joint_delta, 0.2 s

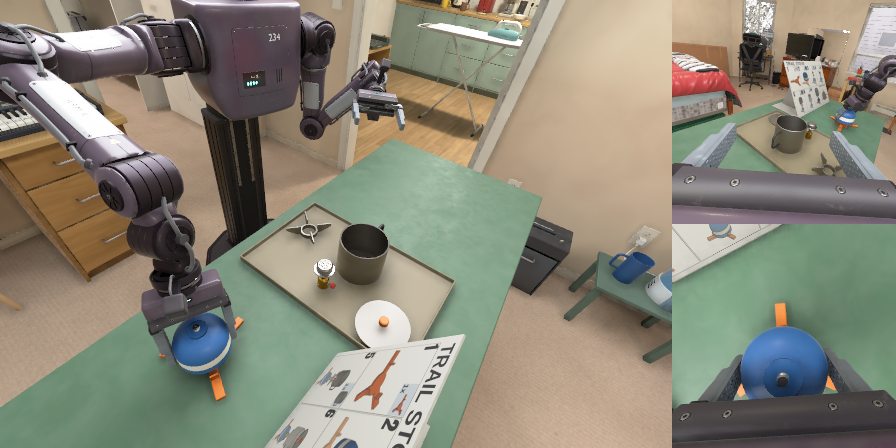R joints 107 60 -124 82 -55 0 -56, 593 -439 57, 33 -7 -94, -21 -98 0, 89. L joints -6 2 36 144 -84 -11 -125, 430 154 247, 75 -65 -14, -65 -76 6, 110. Torso joints 671. Base. Camera 897 -468 575, -50 54 -67, 67 73 9

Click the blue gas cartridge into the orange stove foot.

R463503525494510486492490 L498499501500500501498500 B500500500
